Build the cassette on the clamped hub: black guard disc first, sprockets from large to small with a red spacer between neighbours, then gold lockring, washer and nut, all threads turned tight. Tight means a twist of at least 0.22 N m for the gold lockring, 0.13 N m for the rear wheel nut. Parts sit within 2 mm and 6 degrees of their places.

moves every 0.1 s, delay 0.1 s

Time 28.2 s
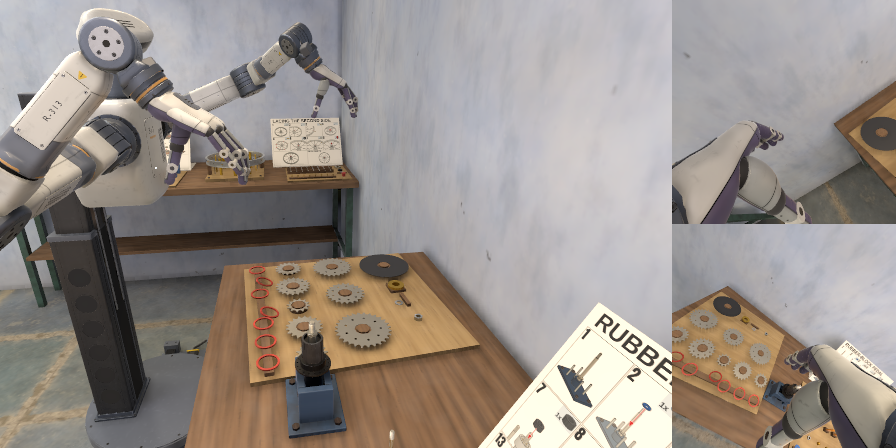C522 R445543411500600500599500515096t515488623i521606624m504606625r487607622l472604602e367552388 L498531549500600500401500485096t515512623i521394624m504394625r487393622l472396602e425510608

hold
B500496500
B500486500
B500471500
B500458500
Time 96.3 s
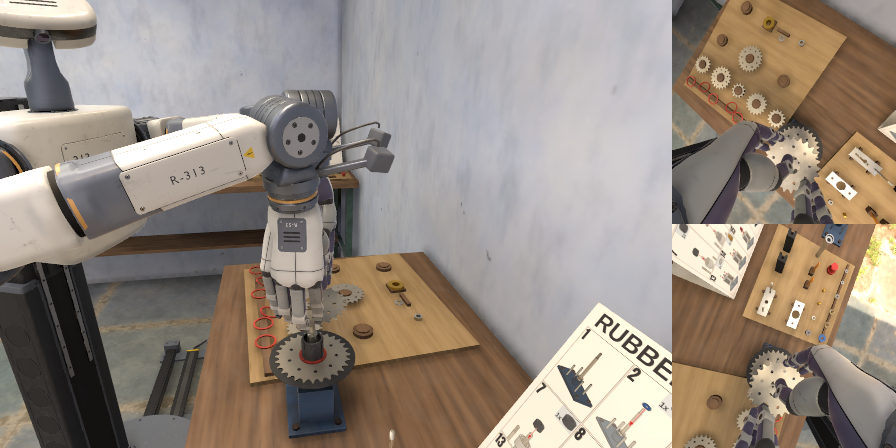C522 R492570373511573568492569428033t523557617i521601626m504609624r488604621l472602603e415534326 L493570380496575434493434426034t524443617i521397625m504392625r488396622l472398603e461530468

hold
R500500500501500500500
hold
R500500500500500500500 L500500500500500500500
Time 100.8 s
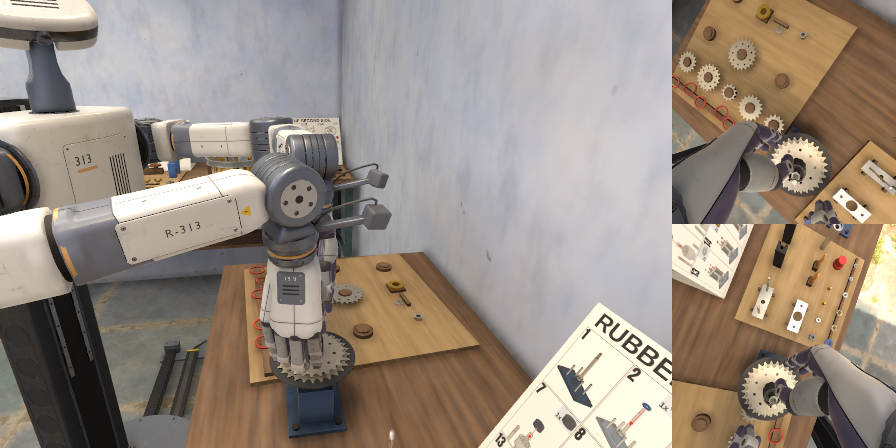C522 R492584369511574567492568427031t523557617i521601626m504604625r488604621l472602603e412540323 L493583385496574433492433426031t524443617i521397625m504397625r488396622l472398603e464536475

R500475499 L500474501
R501490500
hold
R501500500
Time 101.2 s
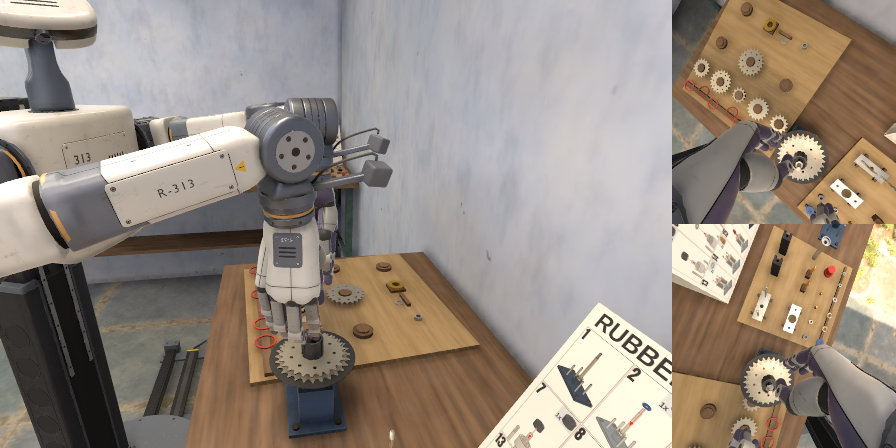C522 R491573369511574567491568427031t523557617i521601626m504604625r488604621l472602603e413536324 L493572386496574433492433426031t524443617i521397625m504397625r488396622l472398603e463530474

hold
Rt500499501m500498500
Rt498485507i498502499m499485499r499492501l500498501
Rt495461511i496503499m500455484r500464495l502482506
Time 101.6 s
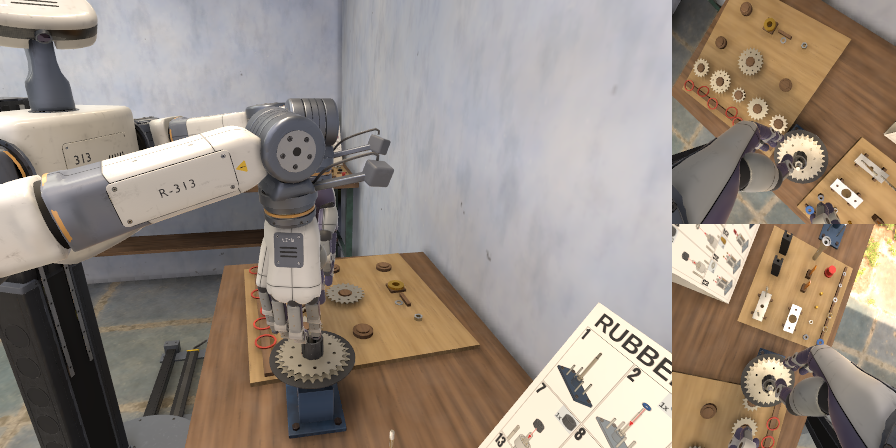C522 R492573369511574567492568427031t523556617i521601626m504603625r488604621l472602603e413536324 L493573386496574433492433426031t524443617i521397625m504397625r488396622l472398603e463530474

Rt493442507i495504498m501447464r501443473l506450498
Rt494445500i496505498m502458453r502446451l507439472
Rt496464496m502482464r501473454l504457454
Rr501492473l501484460
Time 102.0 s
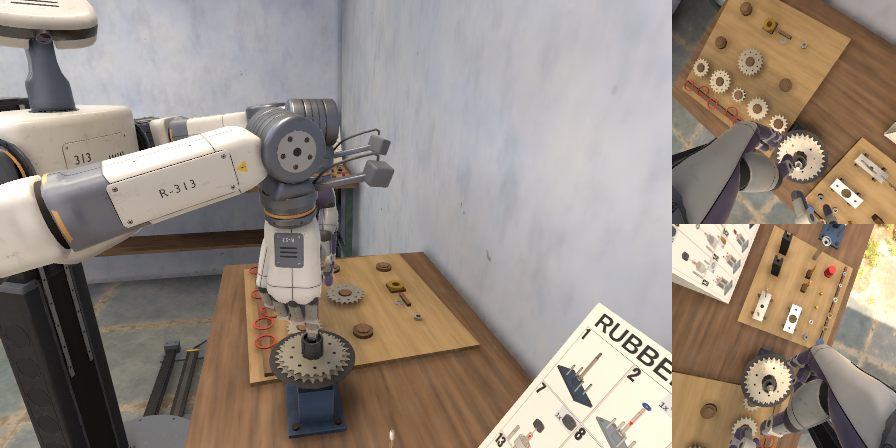C522 R492573369511574567491568427062t516498626i516603625m505546585r489542586l478544592e413536324 L493573386496574433492433426031t524443617i521397625m504397625r488396622l472398603e463530474

Rl500501481
Rr501500498l500501494
R498500503498498499500t500515501i500489502r501500496l501500497 L499500505
R495500508496493497500t500516500 L499500513
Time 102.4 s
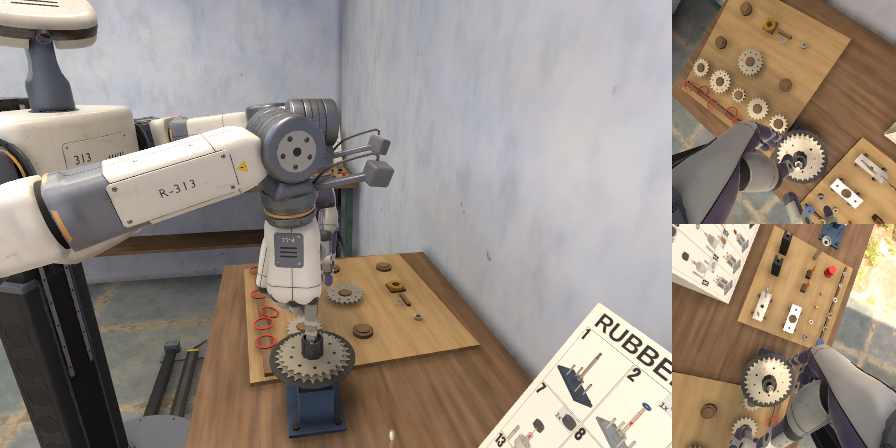C522 R492573369511574567492568427071t515488623i515606624m506544575r490540570l478539562e413536324 L493573386496574433492433426031t524443617i521397625m504397625r488396622l472398603e463530474

R491499515494489495500t500514498i500488501r500500497 L498500525500499500500
R488499521493488494500t500509493i500489493 L498499537
R485499526492488493500t501511486i500489490 L497499546
R482500529492488493500t501510485i501488483 L496500553500499501500e504501555
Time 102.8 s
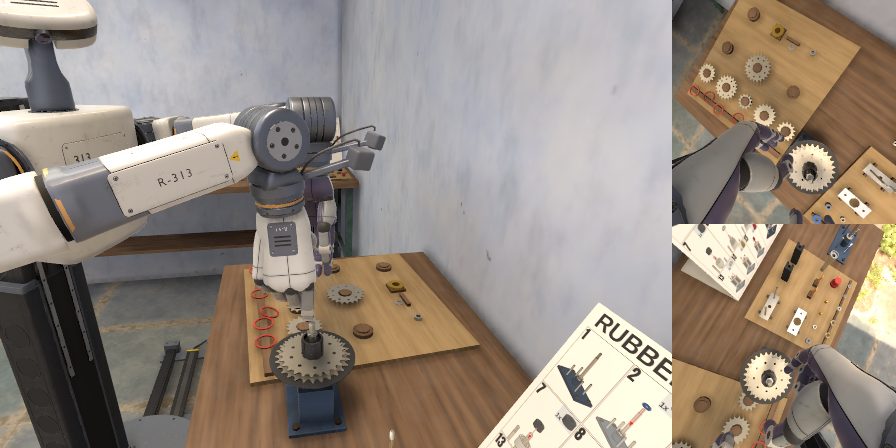C522 R487573376507579560509560420040t515509618i515585620m506544575r490540566l479539560e413535324 L493573399497574433493433426031t524443617i521397625m504397625r488396622l472398603e466531489

R481501531493488494500t500504491i500495491 L496500555e501501555
R480504531493488495500t500503495i500497493 L496500556e497500555
R481507531493488494500t499502500i499499501 L496500556500499500500
R481511530492488494500t500508499i500493499m500500497r500500498l500501498 L496500556
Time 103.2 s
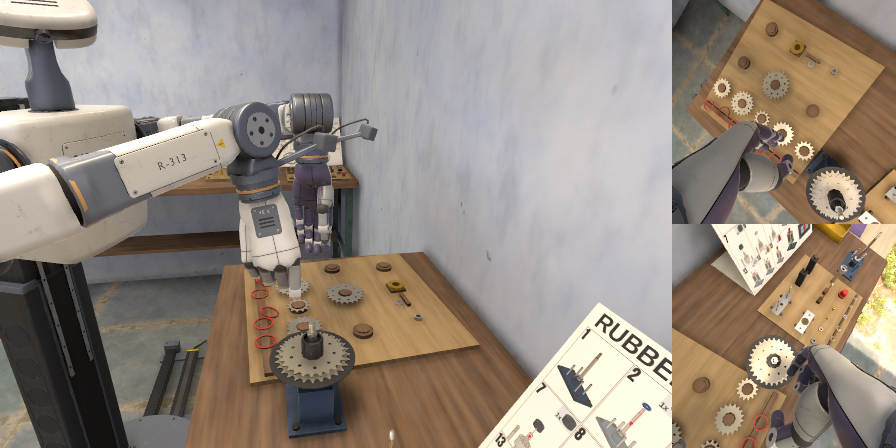C522 R481574387504584554525551418031t516515608i516579610m506544575r490540566l479539560e413534324 L492573418497574433494433426031t524443617i521397625m504397625r488396622l472398603e467531506

R482514528493487494500t500502500i500498500m500500499r500500499l500500499 L496500555
R483518526493487494500t501506498i501493497m500500498r500500498l500501498 L496500555
R485522523493488494500t501510498i502490496m500500497r500500497l501500497e508501508 L496500556501499501500
R487526521493488494500t500497499i500503498m500500501r500500501l500500501e509504509 L496500556
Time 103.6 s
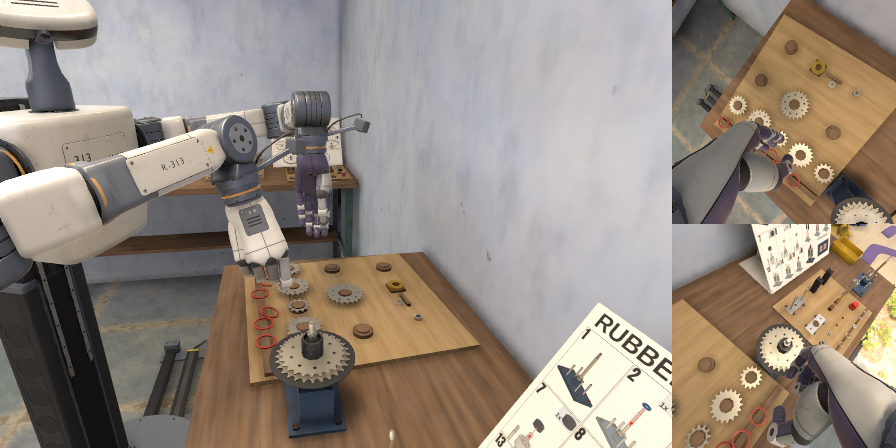C522 R474580398503589545543540419023t516521607i516573609m506544573r490540565l478539558e416535327 L491573441498574432494432427031t524443617i521397625m504397625r488396622l472398603e462533527

R489529518493488494500 L495500556
R491532514493488495500r500500502l500500502 L496500555500499500500
R493533511493488494500r500500501l500500501 L496501555e470503542
R494534510492488494500 L496500555e469502538
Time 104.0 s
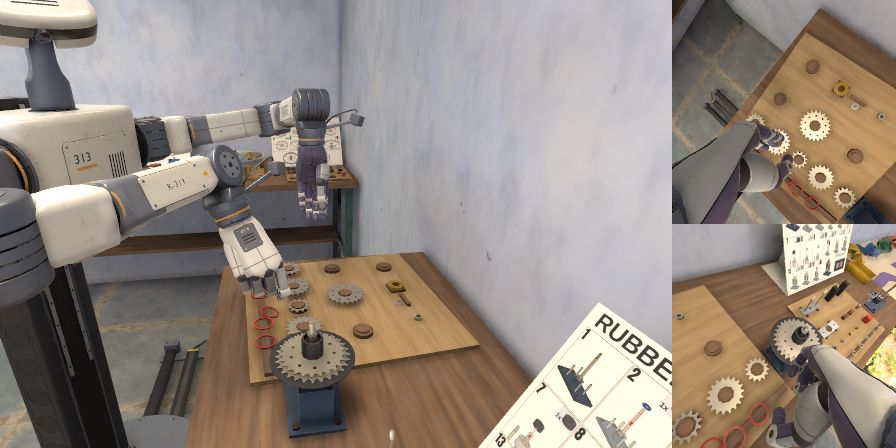C522 R470592404503593536559528424028t516517607i516577607m506544574r490540566l478539559e420538330 L490573463499574432496432426031t524443617i521397625m504397625r488396622l472398603e453535546

R493535510492488494500 L496500555e467502536
R494534510493488494500 L496500555500499500500
R494535509493488494500 L496500556
R494534509493488494500e507514510 L495500556501499500500
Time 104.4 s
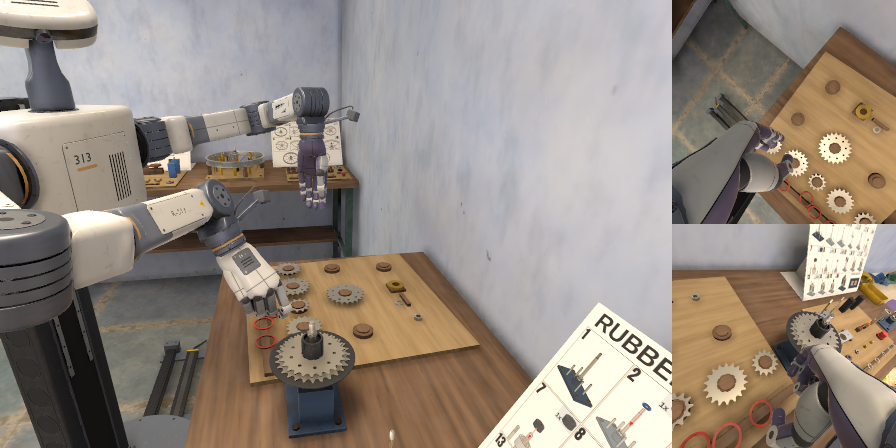C522 R468606408506596527573515433029t516517607i516578607m506544574r490540566l478539560e422544333 L489573486499574432496432427031t524443617i521397625m504397625r488396622l472398603e440536561

R493532510493488494500e508512512 L496500552501499500500
R493528509493488493500 L497500547
R494523508494490495500 L497500538
R496517505 L498500528
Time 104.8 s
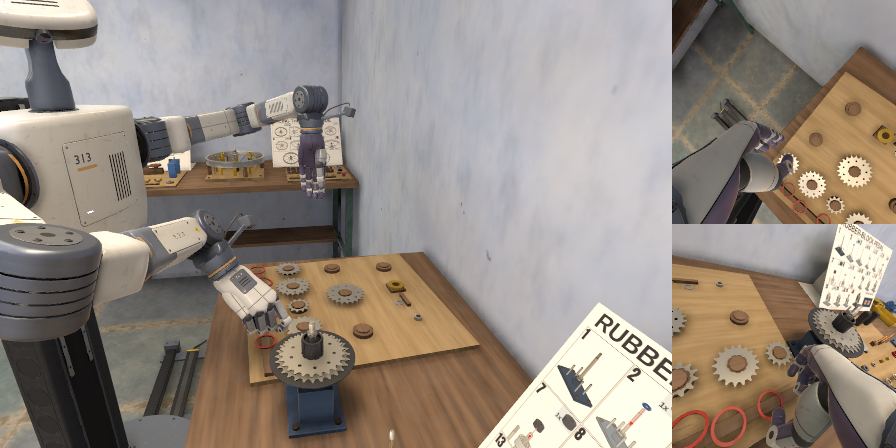C522 R465619412510598518584502446029t516517607i516578607m506544574r490540566l478539560e425549337 L488573506500574433497433426031t524443617i521397625m504397625r488396622l472398603e427538572

R498512504499499499500 L499500517
L500500508
hold
hold
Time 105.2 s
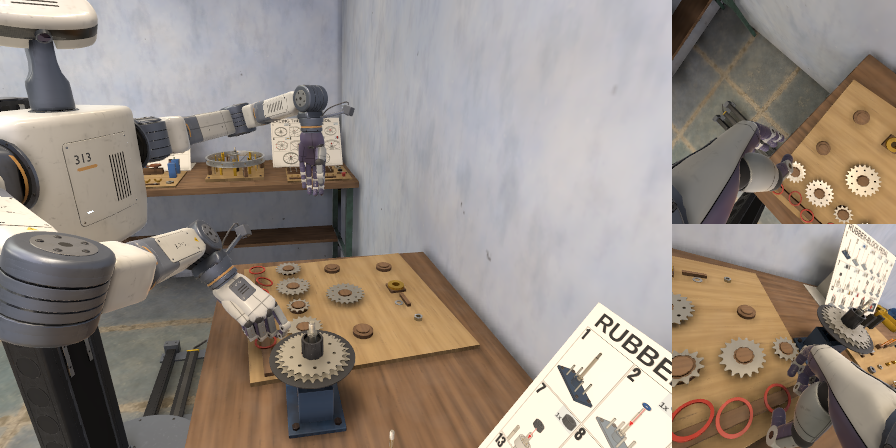C522 R465622413511598517585499447029t516517607i516578607m506544574r490540566l478539560e427553339 L487573512500574433497433426031t524443617i521397625m504397625r488396622l472398603e422539574

hold
R499506500
R499512501501500500500
R499515501
R500513501e501505503
R500510500
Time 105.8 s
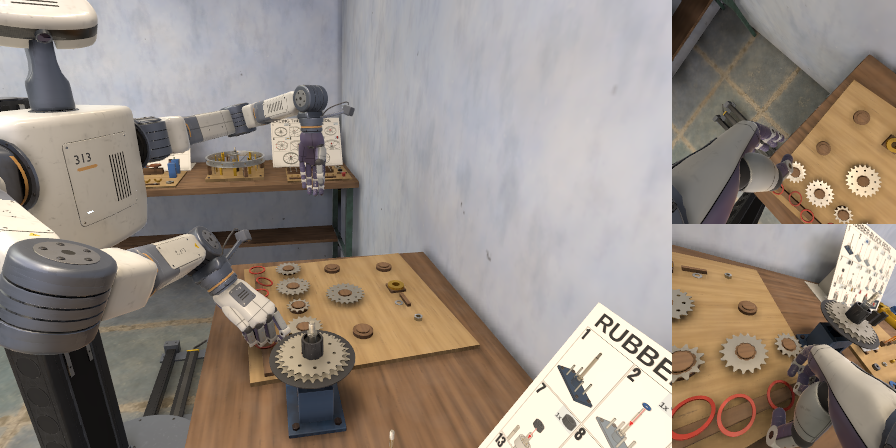C522 R464626413511598518585500447029t516517607i516578607m506544574r490540566l478539560e426555339 L487573512500574433497433426031t524443617i521397625m504397625r488396622l472398603e422539574

R501507501
R500504500
hold
hold
